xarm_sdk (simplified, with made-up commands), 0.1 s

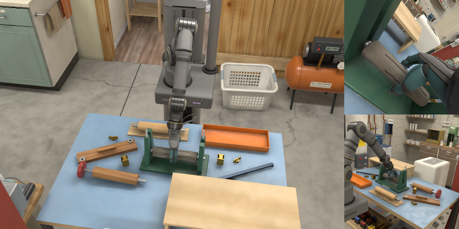R 543 60 923, 0 0 -100, 100 -4 0, 54, tips 12 6 105, 20 73 106, 5 73 105. Base. Camera 1471 199 2024, -72 -12 -68, -16 99 0
arm.set_servo_cartesian([542.9, 60.2, 923.2, -179.9, 0.3, 87.8])
arm.set_gripper_position(573)
arm.move_thumb(12.3, 6.0, 104.6)
arm.move_index(20.0, 72.8, 105.6)
arm.move_middle(5.5, 73.0, 105.1)
base.move(0.0, 0.0, 0.0)

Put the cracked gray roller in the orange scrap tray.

arm.set_servo_cartesian([543.1, 60.3, 921.1, -180.1, 0.2, 87.9])
arm.set_gripper_position(576)
arm.move_thumb(12.3, 6.1, 104.6)
arm.move_index(19.9, 73.1, 105.5)
arm.move_middle(5.4, 73.4, 105.2)
base.move(-0.1, 0.0, 0.0)
